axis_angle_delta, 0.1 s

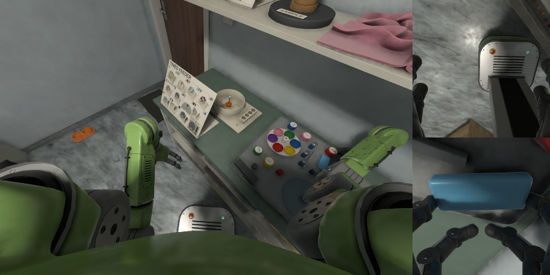R 392 -743 41, -11 -28 -95, 93 -37 0, 93, tips 18 -54 147, 18 55 147, -18 11 141, -18 -11 141. L 325 211 130, 0 0 -100, 0 -100 0, 126, tips 18 74 147, 18 -74 147, -18 -74 147, -18 74 147. Base. Camera 101 1 727, 53 3 -85, 6 -100 0

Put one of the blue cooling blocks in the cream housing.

right position: 1.1 2.1 2.9; rotation: 0.01 0.01 1.00 7.0; gripper: 7.9; thumb: 0.0 2.1 -0.1; index: 0.0 -2.7 -0.2; middle: 0.0 1.7 0.4; ring: 0.0 -1.7 0.4
left position: 0.0 0.0 0.0; rotation: -0.89 0.46 -0.01 0.1
base: 0.0 0.0 0.0
